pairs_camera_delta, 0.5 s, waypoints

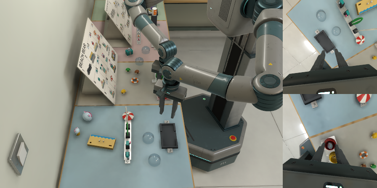R 116 -22 1432, -1 69 72, -90 -32 30, 42. L 116 84 1219, -1 69 72, -90 -32 30, 42. Base. Camera 1061, 1 -69 -72

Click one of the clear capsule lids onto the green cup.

R: position x=-37 y=-92 z=+15 rotation rx=+0.0 ry=+4.9 rz=+5.2 grip=+29 | L: position x=+0 y=+0 z=+0
